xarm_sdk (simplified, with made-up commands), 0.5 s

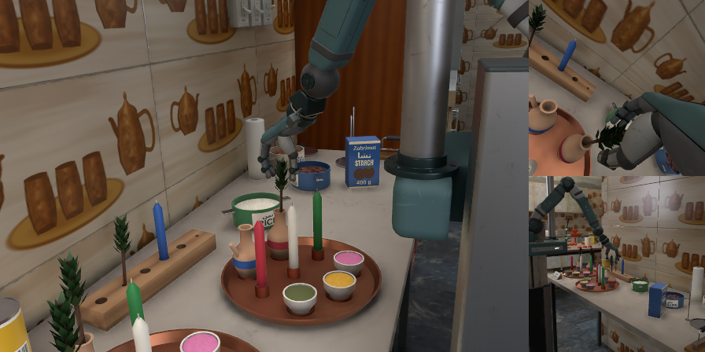R 284 469 206, 3 -6 -100, 38 92 -4, 46, tips 15 16 125, 24 77 126, 7 78 125. Base. Camera -639 168 529, 89 33 -32, 33 -94 -5
arm.set_servo_cartesian([283.7, 469.2, 206.0, -177.8, 3.1, 157.6])
arm.set_gripper_position(412)
arm.move_thumb(14.8, 15.9, 124.7)
arm.move_index(24.0, 77.1, 125.7)
arm.move_middle(6.9, 77.7, 125.4)
base.move(0.0, 0.0, 0.0)

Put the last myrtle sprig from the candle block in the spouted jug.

arm.set_servo_cartesian([274.6, 479.0, 270.9, -177.9, 3.1, 158.6])
arm.set_gripper_position(417)
arm.move_thumb(15.0, 15.2, 124.7)
arm.move_index(23.9, 77.2, 125.6)
arm.move_middle(6.9, 77.8, 125.4)
